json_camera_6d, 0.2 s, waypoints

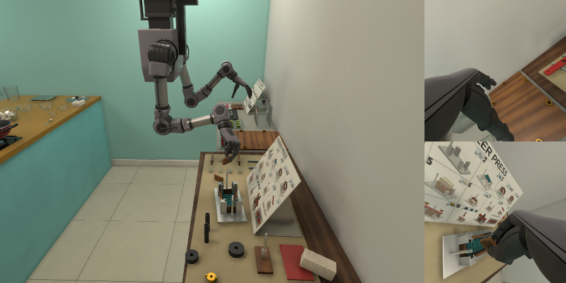R 79 76 1222, -24 96 15, 71 28 -65, 3, tips 15 36 124, 21 55 125, 5 54 125, -12 43 55, -28 40 51. L 198 -306 1763, 0 91 41, -100 -2 4, 96, tips 15 12 123, 26 -105 124, 5 -106 125, -16 -106 122, -40 -102 103. Base. Camera 788, 0 -91 -41
{"right": {"position": [0.079, 0.076, 1.222], "rotation": [0.664, 0.046, 0.747, 0.709, 0.279, -0.648], "gripper": 0.003, "thumb": [0.015, 0.036, 0.124], "index": [0.021, 0.055, 0.125], "middle": [0.005, 0.054, 0.125], "ring": [-0.012, 0.043, 0.055], "little": [-0.028, 0.040, 0.051]}, "left": {"position": [0.198, -0.306, 1.763], "rotation": [-0.047, 0.414, -0.909, -0.999, -0.021, 0.042], "gripper": 0.096, "thumb": [0.015, 0.012, 0.123], "index": [0.026, -0.105, 0.124], "middle": [0.005, -0.106, 0.125], "ring": [-0.016, -0.106, 0.122], "little": [-0.040, -0.102, 0.103]}, "base": [0.000, 0.000, 0.000]}

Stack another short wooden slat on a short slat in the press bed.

{"right": {"position": [0.079, 0.084, 1.222], "rotation": [0.705, 0.065, 0.706, 0.661, 0.298, -0.688], "gripper": 0.000, "thumb": [0.018, 0.057, 0.116], "index": [0.020, 0.045, 0.121], "middle": [0.005, 0.043, 0.120], "ring": [-0.012, 0.042, 0.056], "little": [-0.027, 0.039, 0.051]}, "left": {"position": [0.198, -0.306, 1.763], "rotation": [-0.047, 0.414, -0.909, -0.999, -0.021, 0.042], "gripper": 0.096, "thumb": [0.015, 0.012, 0.123], "index": [0.026, -0.105, 0.124], "middle": [0.005, -0.106, 0.125], "ring": [-0.016, -0.106, 0.122], "little": [-0.040, -0.102, 0.103]}, "base": [0.000, 0.000, 0.000]}
